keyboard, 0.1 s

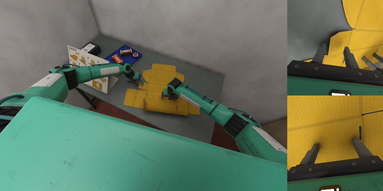R 197 802 430, 1 99 11, 99 0 -14, 89. L -31 788 551, 49 87 -6, 86 -50 -13, 47. Base. Camera 817, 0 87 49, 100 0 0

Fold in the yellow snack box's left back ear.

L> d2 r1 x4 B 0 0 0.1
